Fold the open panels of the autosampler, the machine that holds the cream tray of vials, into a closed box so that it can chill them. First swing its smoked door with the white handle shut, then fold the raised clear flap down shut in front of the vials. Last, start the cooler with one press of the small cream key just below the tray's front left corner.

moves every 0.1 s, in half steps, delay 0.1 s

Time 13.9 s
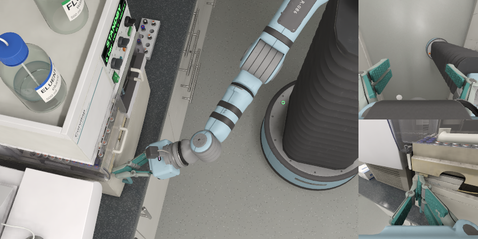C568 R447781327408537484484502599000e535747383 L721697343500600500403500524120e725659399

hold
hold
hold
hold
R516502498502504500500 L496498502
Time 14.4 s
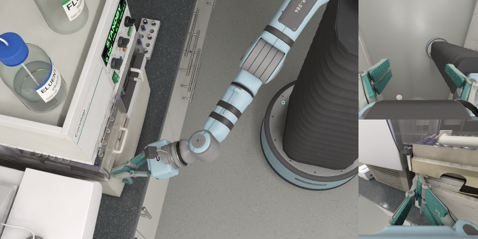C568 R446781327408537484484502599000e534744382 L722697342500600500403500524120e725659399

R538502491502510500500
R552502487502512500500
R556500483502510502540
R556500483504508502540
R554498485502506500540 L502500500
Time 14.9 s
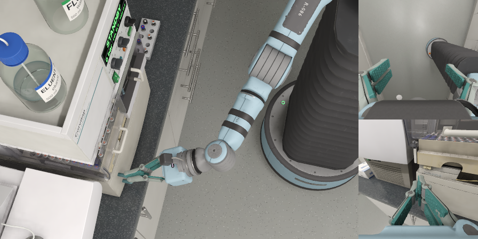C568 R456781324407537491491500600001e539746379 L721697343500600500403500524120e725659399

R552500485502506500540 L500500500
R550502485500504500540
R550502483500502500540
R546502485500502500540
R530502492500502500540
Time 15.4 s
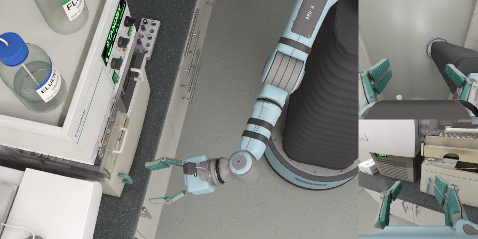C568 R469782319407537495494499600084e547749377 L721697342500600500403500524120e725659399

R512500496500500500527
hold
hold
hold
hold
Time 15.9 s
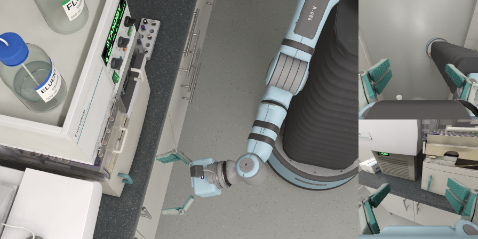C568 R472782318407537495494499600120e549749376 L721697342500600500403500524120e725659399

hold
hold
hold
hold
hold
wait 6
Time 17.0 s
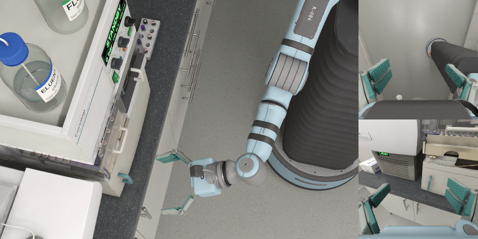C568 R472782319407537495494499600120e549749376 L721697342500600500403500524120e725659399

hold
hold
hold
hold
hold
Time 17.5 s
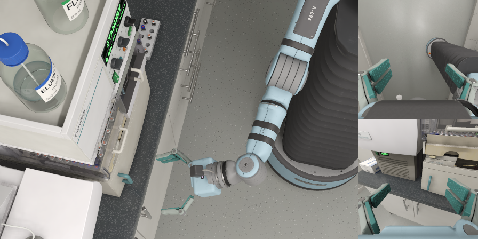C568 R472782319407537495494499600120e549749376 L721697342500600500403500524120e725659399

done
